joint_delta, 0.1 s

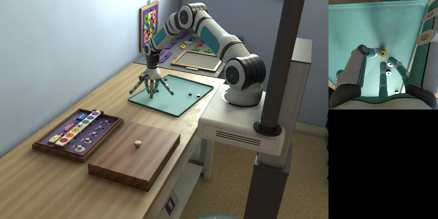R joints 37 62 69 0 48 30, 590 -396 37, 0 0 -100, 40 -92 0, 28, tips 0 -22 147, 113 -37 129, 13 18 147, -13 18 147, -113 -37 129. Torso joints 733. Base. Camera -76 1198 866, 30 -83 -48, -93 -37 4

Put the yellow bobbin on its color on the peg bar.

R498497504500498502501t500499500i501500500m500500500r500500500l500501501 B500500500
